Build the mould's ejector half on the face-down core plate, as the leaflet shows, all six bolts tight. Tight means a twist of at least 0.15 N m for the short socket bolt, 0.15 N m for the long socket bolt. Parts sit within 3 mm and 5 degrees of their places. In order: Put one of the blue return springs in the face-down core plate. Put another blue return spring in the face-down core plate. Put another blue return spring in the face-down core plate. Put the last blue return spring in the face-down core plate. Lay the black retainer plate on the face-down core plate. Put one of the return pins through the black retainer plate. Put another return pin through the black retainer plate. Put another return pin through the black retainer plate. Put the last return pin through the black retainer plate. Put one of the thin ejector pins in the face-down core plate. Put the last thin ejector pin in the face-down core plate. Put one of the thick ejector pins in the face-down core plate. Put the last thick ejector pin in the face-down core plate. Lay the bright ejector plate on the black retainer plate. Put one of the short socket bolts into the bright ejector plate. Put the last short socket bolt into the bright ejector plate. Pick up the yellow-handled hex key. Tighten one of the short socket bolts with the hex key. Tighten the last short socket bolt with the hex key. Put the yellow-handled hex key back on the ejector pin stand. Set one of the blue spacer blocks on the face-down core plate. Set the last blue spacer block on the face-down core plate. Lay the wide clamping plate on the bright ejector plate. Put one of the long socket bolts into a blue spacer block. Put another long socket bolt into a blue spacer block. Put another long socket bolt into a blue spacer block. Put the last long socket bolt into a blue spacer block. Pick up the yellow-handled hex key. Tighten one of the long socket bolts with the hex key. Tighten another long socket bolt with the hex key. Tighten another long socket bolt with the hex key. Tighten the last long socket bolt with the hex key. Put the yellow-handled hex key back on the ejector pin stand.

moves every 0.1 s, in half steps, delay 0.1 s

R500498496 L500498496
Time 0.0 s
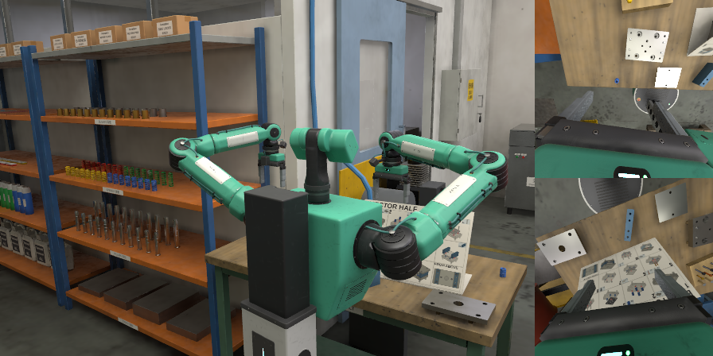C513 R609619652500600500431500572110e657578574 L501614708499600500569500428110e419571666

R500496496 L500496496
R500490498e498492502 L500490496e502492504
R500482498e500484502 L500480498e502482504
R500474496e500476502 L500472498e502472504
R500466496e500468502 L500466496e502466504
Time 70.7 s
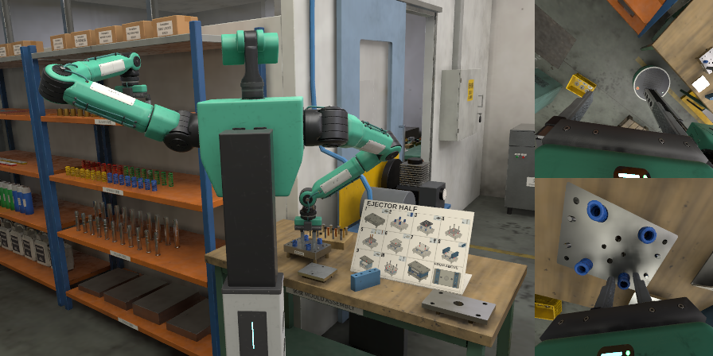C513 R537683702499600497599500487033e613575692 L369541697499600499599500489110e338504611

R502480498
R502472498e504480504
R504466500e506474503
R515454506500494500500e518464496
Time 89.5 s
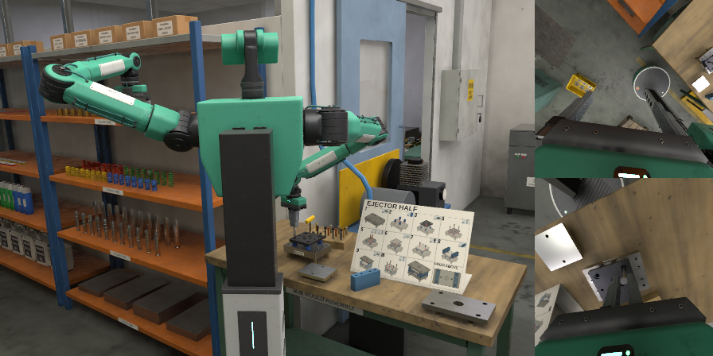C513 R524662714501600500434501575014e603561703 L369541697499600499599500489110e338504611

R502510498
R502510498
R502510498
R502508498
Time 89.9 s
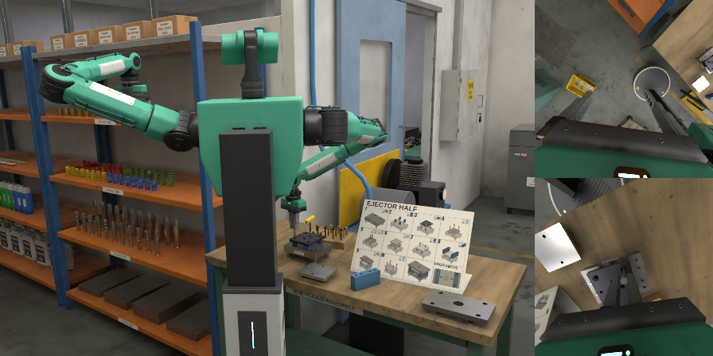C513 R524665714501600500434501575014e603563703 L369541697499600499599500489110e338504611

R502508498
R502508498
R502510498
R502510498
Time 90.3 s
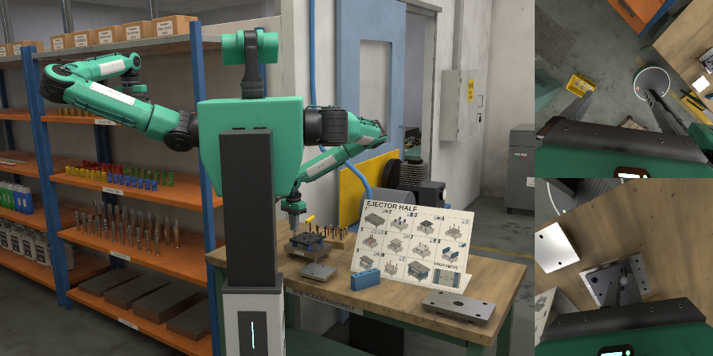C513 R524667714501600500434501575014e602564703 L369541697499600499599500489110e338504611

R502510498
R502508498
R502508498
R502508498
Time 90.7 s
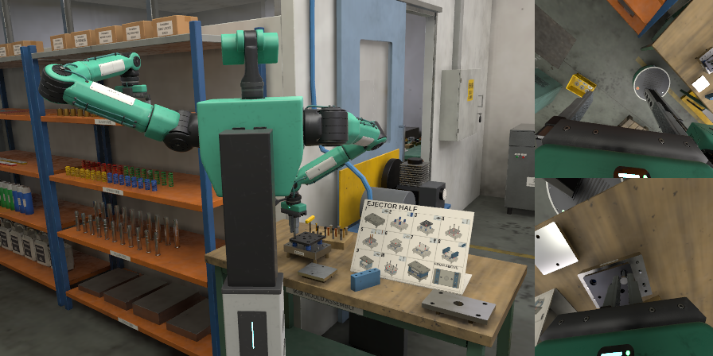C513 R524669714501600500434501575014e602566703 L369541697499600499599500489110e338504611

R502510498
R502510498
R502508498
R502508498
